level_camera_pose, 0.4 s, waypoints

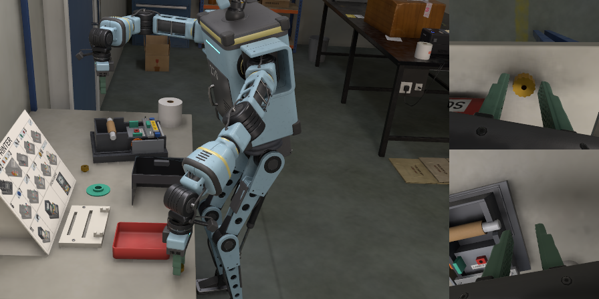R -434 758 2037, 0 100 1, -26 0 97, 30. L -59 937 1183, 0 100 0, -16 0 -99, 39. Base. Camera 959, 3 44 90, 100 -7 0
R392690759500600501474500597030 L485734546500600500484500401039 B500500500

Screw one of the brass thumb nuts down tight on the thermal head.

L485730546500600500483500401000
